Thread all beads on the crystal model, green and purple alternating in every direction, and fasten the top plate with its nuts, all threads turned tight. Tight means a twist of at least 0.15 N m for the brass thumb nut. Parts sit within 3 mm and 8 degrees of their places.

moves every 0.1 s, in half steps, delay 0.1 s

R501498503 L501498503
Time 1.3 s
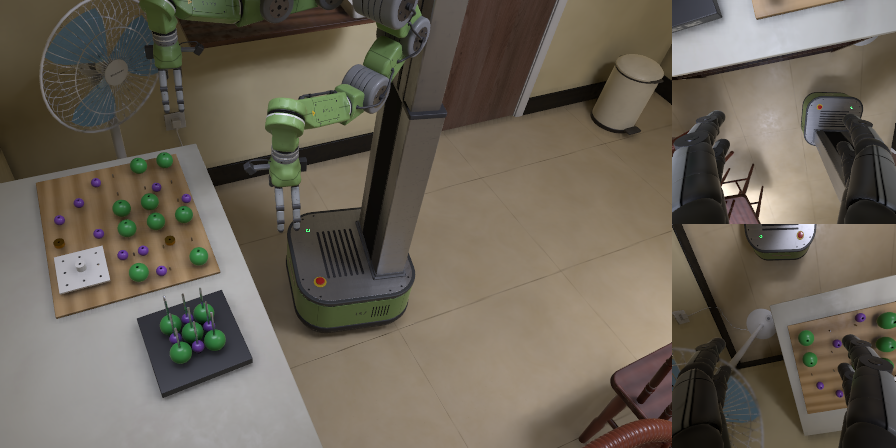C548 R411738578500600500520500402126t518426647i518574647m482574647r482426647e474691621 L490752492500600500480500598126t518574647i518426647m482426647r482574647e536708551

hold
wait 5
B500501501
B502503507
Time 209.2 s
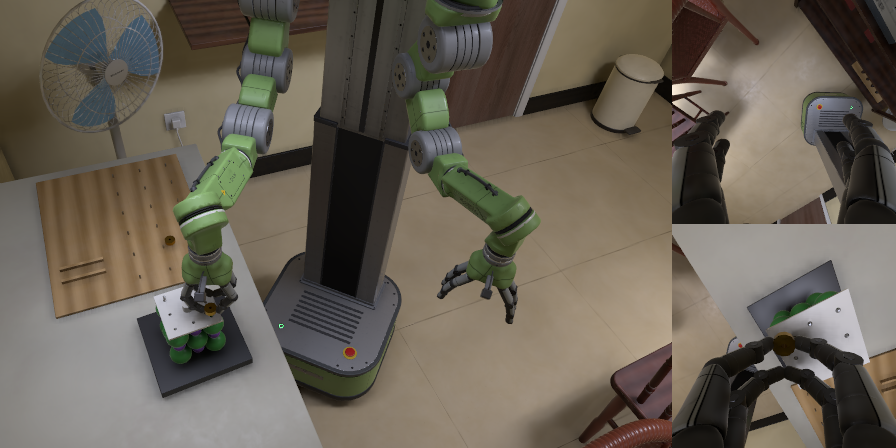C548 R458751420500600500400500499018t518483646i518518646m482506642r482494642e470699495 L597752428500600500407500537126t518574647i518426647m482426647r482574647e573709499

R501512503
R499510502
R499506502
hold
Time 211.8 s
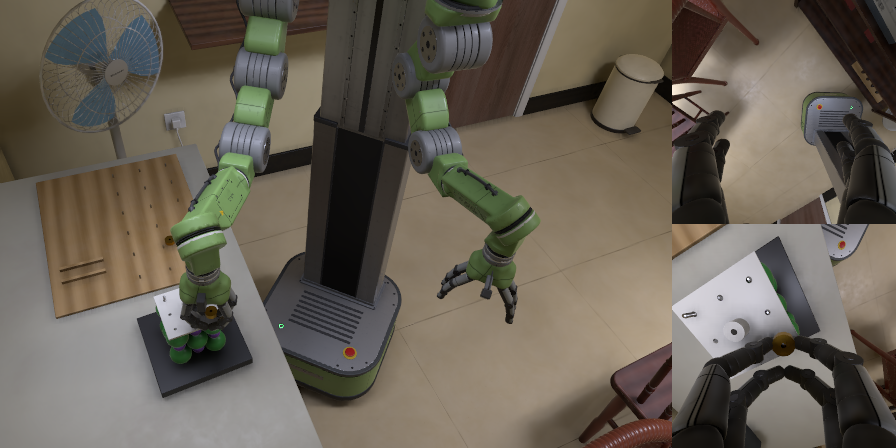C548 R457753411500600500599500490019t518483646i518517646m482507643r482493643e469704486 L596752428500600500407500537126t518574647i518426647m482426647r482574647e573709499

R486500509500606500500
R490500510500590500500
R493500510500568500500t500507498i499490497m500499500r500501500
R496500507500538500500t500503499i500497499
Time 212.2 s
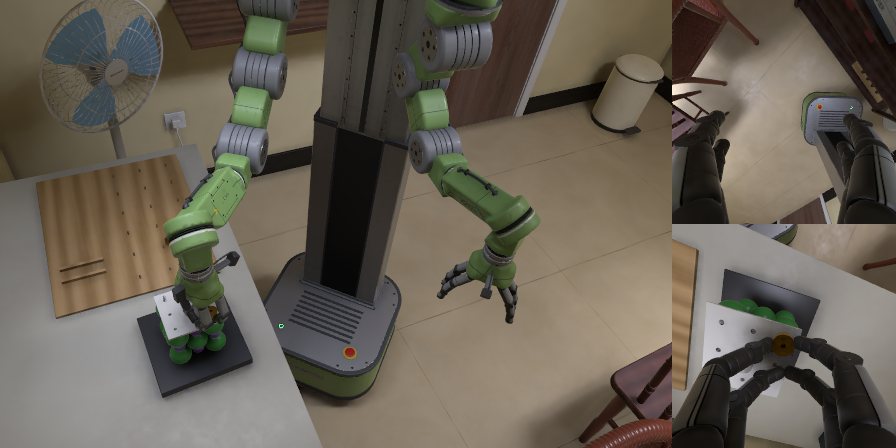C548 R454753413500600500566500424019t518482647i518517646m482507643r482493643e468706487 L596752429500600500407500537126t518574647i518426647m482426647r482574647e573709499

R498500504500514500500t500499500i500501500m500501500r500499500
R499500502500504500500t500499500i500501500m500501500r500499500
Rt500498500i500502500m500502500r500498500
R501500503t500498500i500503500m500503500r500497500
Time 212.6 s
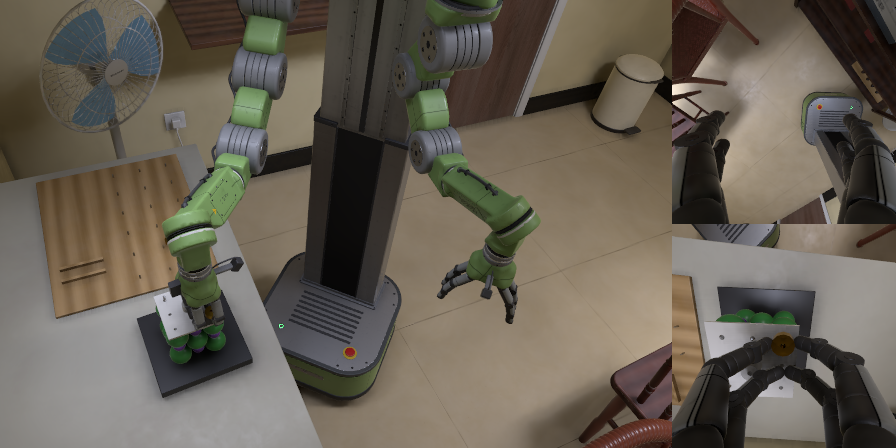C548 R454754413500600501551500414022t518480647i518519646m482508643r482492643e468706487 L597752428500600500407500537126t518574647i518426647m482426647r482574647e573709499

Rt500496500i500504500m500504500r500496500
Rt500497500i500502500
Rt500499500m500508502r500492502
R499498502500490500500m500509503r500491503
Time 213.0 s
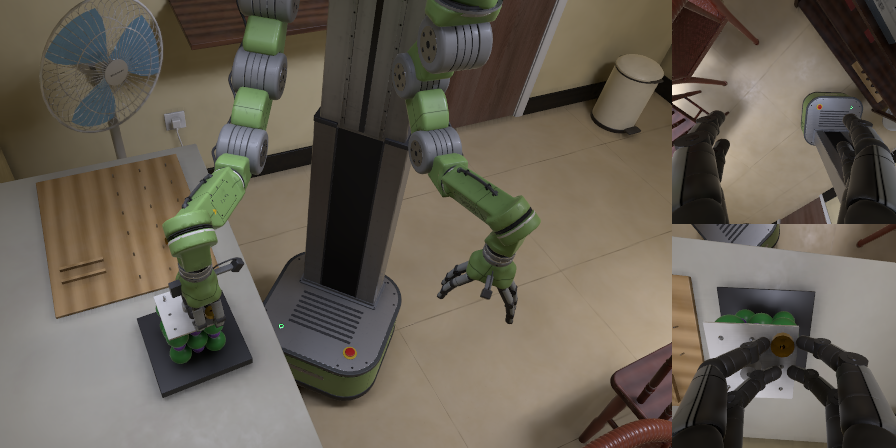C548 R454754413500600500551500414029t518477647i518522647m482511643r482489643e468706487 L597752428500600500407500537126t518574647i518426647m482426647r482574647e573709499

R501498498498464499500m500508503r500491503
R505498496498434499500r500492502
R510498494500408500500r500495501
R514498494500392500500m500502500r500498500
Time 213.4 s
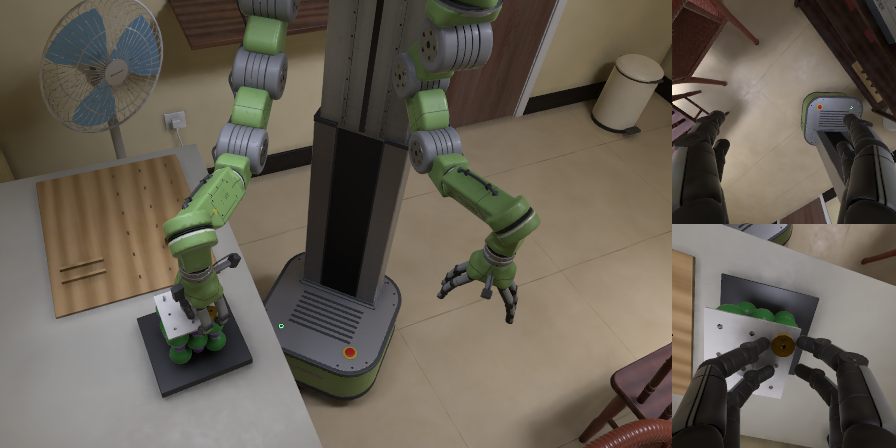C548 R455754412500600500572500430029t518477647i518522647m482520646r482480646e468706487 L597752428500600500407500537126t518574647i518426647m482426647r482574647e573709499

R515498497500388500500
R516498500498386499500r500501500
R519498503498386499500i500501500
R516498508500386500500m500501500
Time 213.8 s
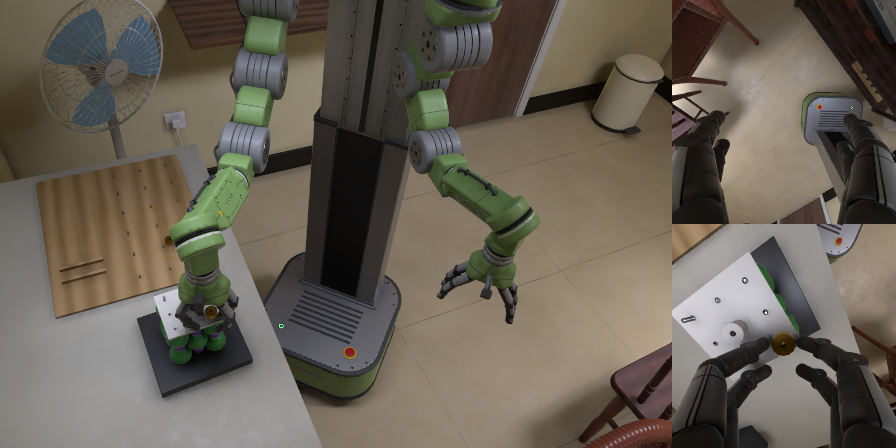C548 R458753411500600500600500506029t518477647i518522647m482522646r482477646e470704486 L597752428500600500407500537126t518574647i518426647m482426647r482574647e573709499

R514498512500386500500
R512500516500388500500
R509498516500386500500
R507498517500386500500
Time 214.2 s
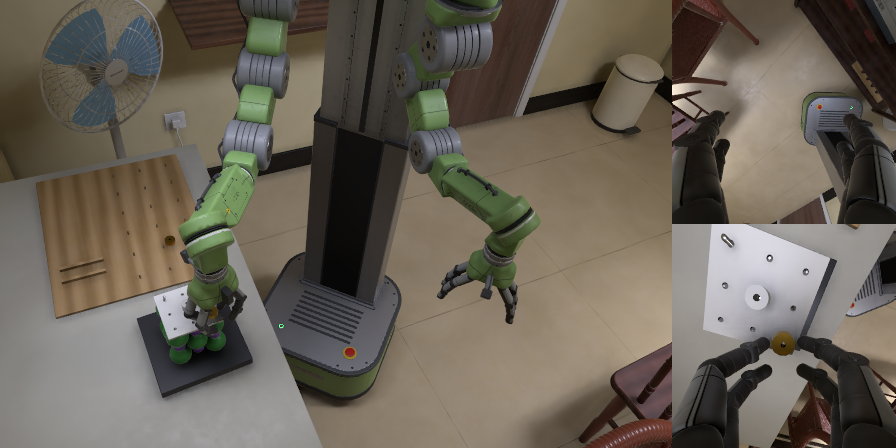C548 R461754413500600500562500579030t518477647i518523647m482522646r482477646e471704488 L597752428500600500407500537126t518574647i518426647m482426647r482574647e573709499

R503498520498386499500
R499498520498388499500
R494498520500388500500
R492498519500386500500
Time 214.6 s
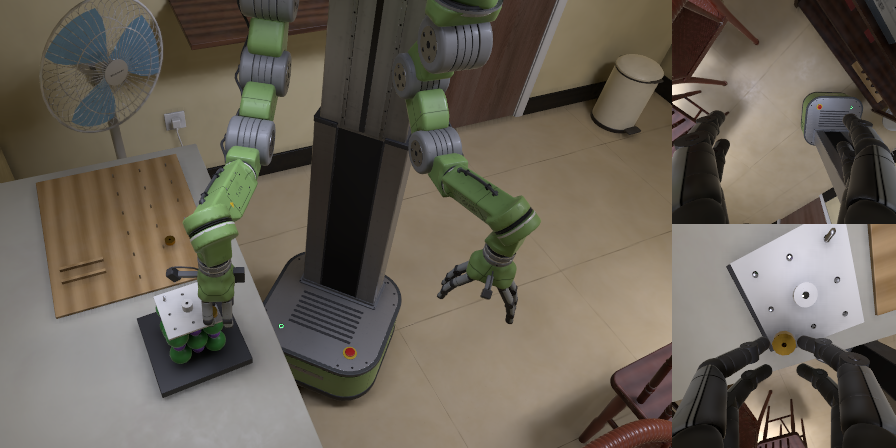C548 R462753416500600500481500598030t518477647i518523647m482523646r482477646e472704492 L597752428500600500407500537126t518574647i518426647m482426647r482574647e573709499

R489498517500386500500
R486498513500386500500
R484500509500388500500
R483500507500394500500
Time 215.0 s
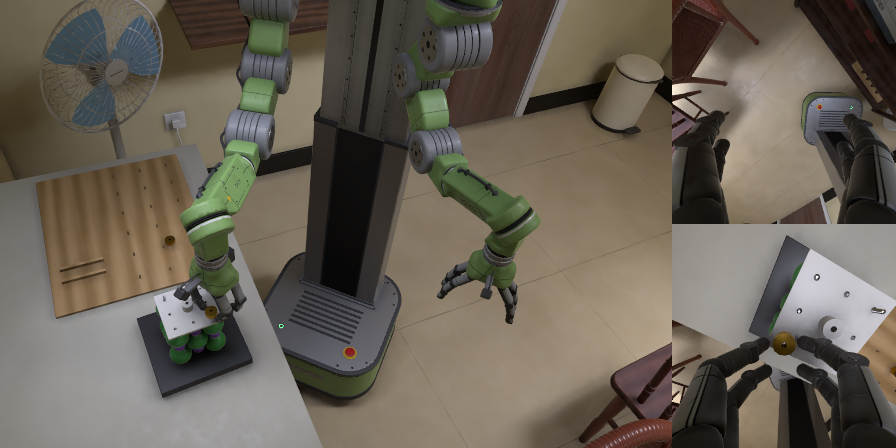C548 R460753419500600500413500550030t518477647i518523647m482523646r482477646e471702495 L597752428500600500407500537126t518574647i518426647m482426647r482574647e573709499

R486498506500412500500
R491498504500436500500t501505499i500496500m500497500r500503500
R496498503500466500500t501506499i500495500m500496500r500504500
R497498501500486500500t500505500i500495500m500496500r500504500
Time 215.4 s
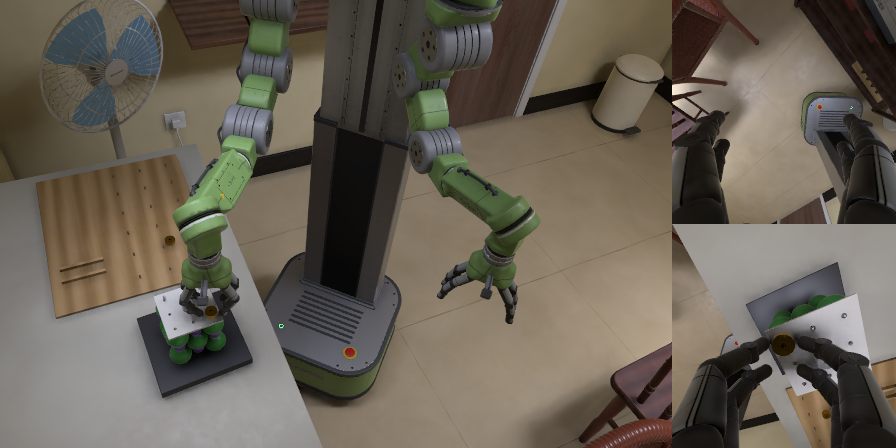C548 R457753420500600500401500487028t518478647i518522647m482522646r482478646e470700496 L596752428500600500407500537126t518574647i518426647m482426647r482574647e573709499

R499498502t500499500i500499500m500496500r500504500
Rt500499500i500500499m500496500r500504500
Rm500496500r500504500
Rt500505499i500494498m500497499r500503499
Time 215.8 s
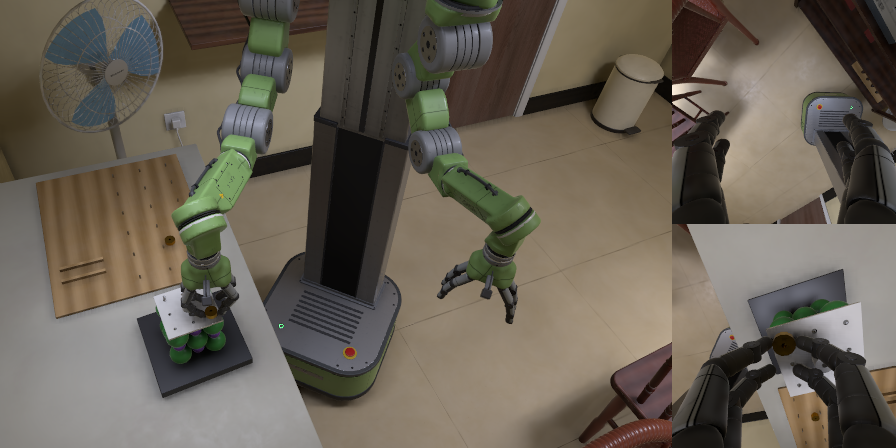C548 R457753420500600500402500480025t518480647i518521647m482517646r482483646e470699495 L597752428500600500407500537126t518574647i518426647m482426647r482574647e573709499

R501498503500510500500t500508498i500488497m500493497r500507497
R505498503500538500500t500510497i500486496m500491496r500509496
R510498503500568500500t500508497m500494497r500507497
R513498500500592500500t500508497m500497499
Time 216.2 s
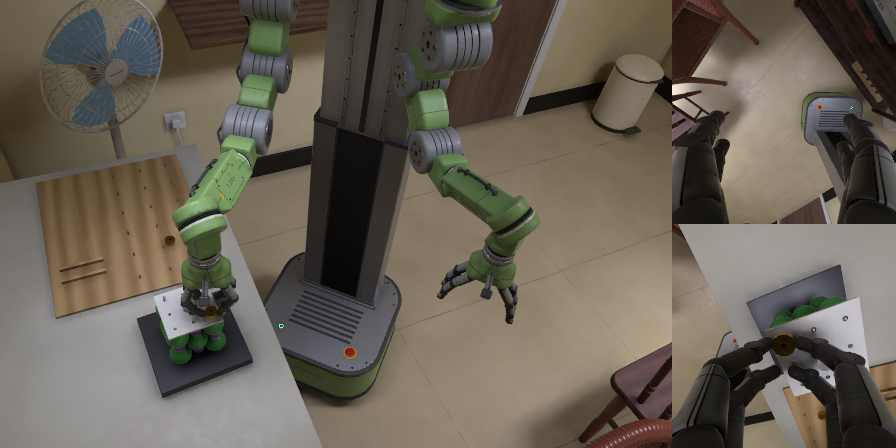C548 R457753420500600500400500493021t518482647i518519646m482510644r482490644e470700495 L596752428500600500407500537126t518574647i518426647m482426647r482574647e573709499

R515498497500606500500t500509496i500486495m500498499r500502499
R516498495500612500500
R514498491500614500500t500509497
R511498488500614500500
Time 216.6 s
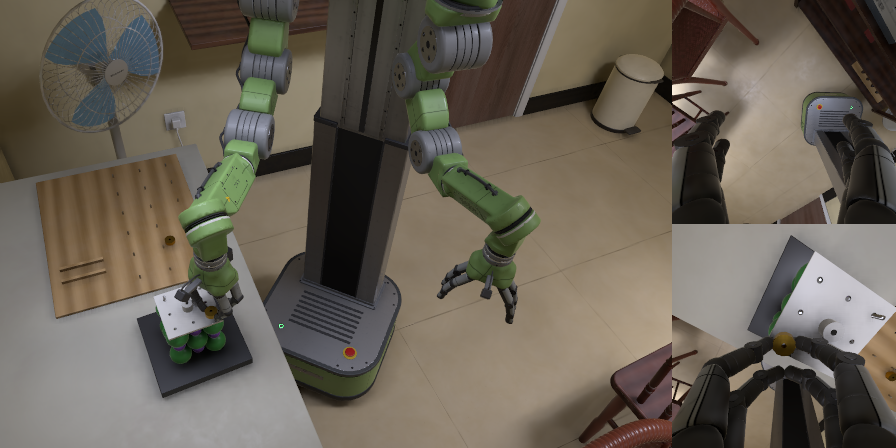C548 R460753419500600500422500563021t518482646i518519646m482507642r482493642e471702494 L596752428500600500407500537126t518574647i518426647m482426647r482574647e573709499

R508498486499614502500
R505498487499614502500
R500498487500612500500
R497498485500612500500
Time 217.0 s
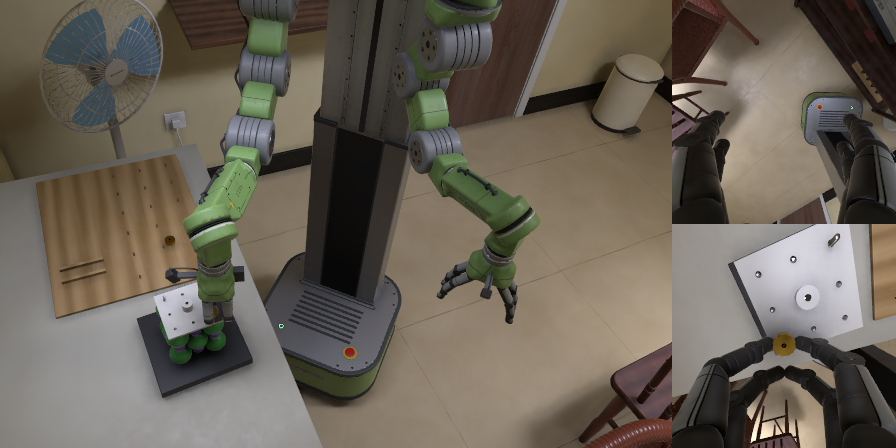C548 R462753415500600500497500600021t518482646i518519646m482507642r482493642e472704491 L596752428500600500407500537126t518574647i518426647m482426647r482574647e573709499

R493498487500614500500
R490498488497614501500
R487498491497614501500
R485498494500614500500
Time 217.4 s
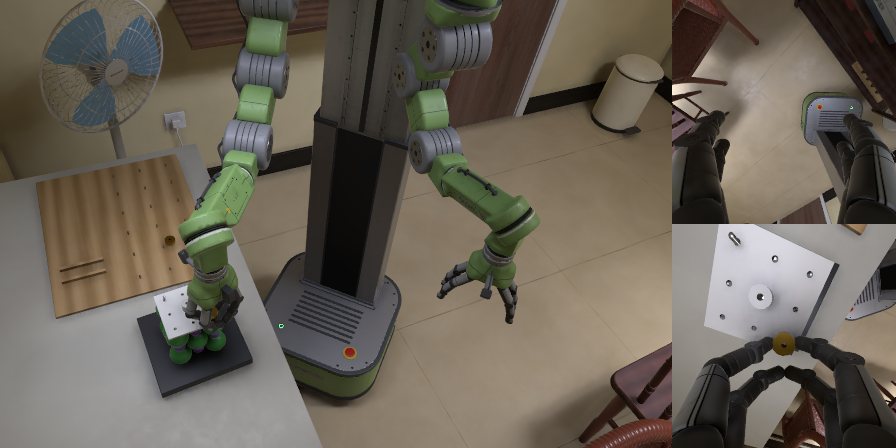C548 R461753412500600500573500568020t518482646i518519646m482507642r482493642e471704488 L596752428500600500407500537126t518574647i518426647m482426647r482574647e573709499

R483498498500614500500
R483498502500614500500
R484498505500614500500
R485498508500614500500
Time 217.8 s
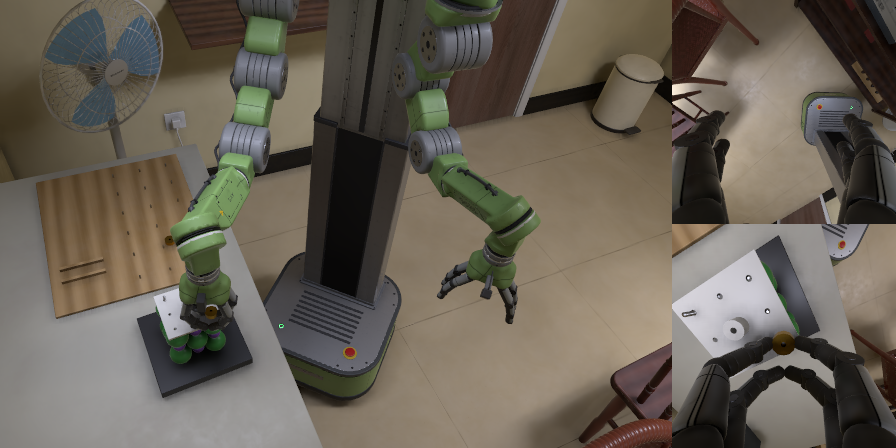C548 R457753411500600500599500490020t518482646i518518646m482507642r482493642e469704486 L596752428500600500407500537126t518574647i518426647m482426647r482574647e573709499

R487498511500606500500
R490498510500588500500
R494498511500564500500t500506498i500492498m500499500
R496498507500534500500t500501500i500498500m500499500r500501500
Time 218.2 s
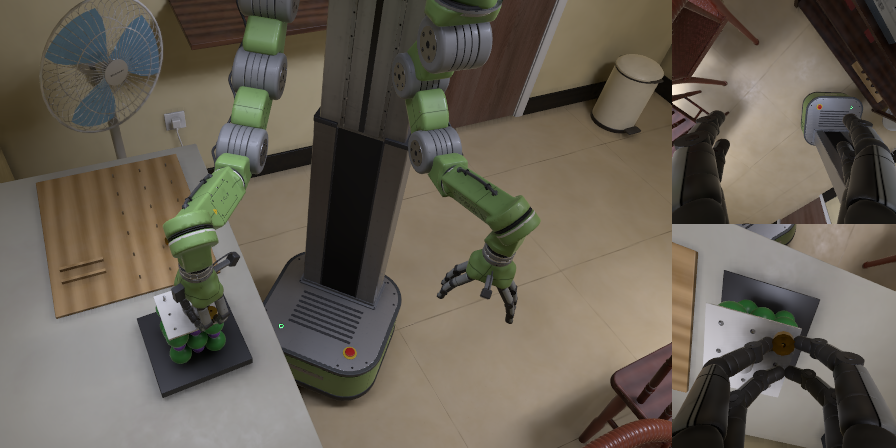C548 R454753412500600500564500423020t518482647i518518646m482507642r482493642e468706487 L596752429500600500407500537126t518574647i518426647m482426647r482574647e573709499

R500498504500512500500t500499500i500501500m500501500r500499500
R501498503t500499500i500501500m500502500r500498500
Rt500498499i500502499m500503500r500497500
Rt500498499i500502499m500503500r500497500
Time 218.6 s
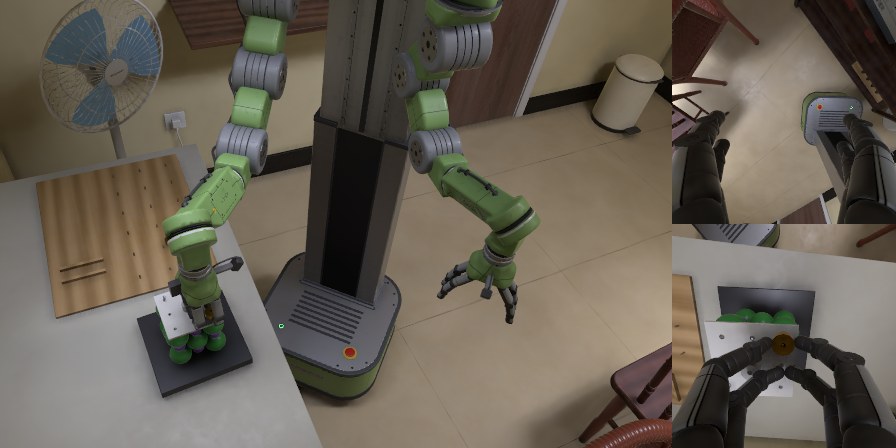C548 R454753413500600500551500414023t518480647i518519647m482508643r482492643e468706487 L597752428500600500407500537126t518574647i518426647m482426647r482574647e573709499

Rt500497500i500503500m500503500r500497500
R500498500500492500500t500499500i500501500m500506501r500494501
R504498497500464500500i500501501m500508503r500491503
R507500495498432499500m500508503r500491503
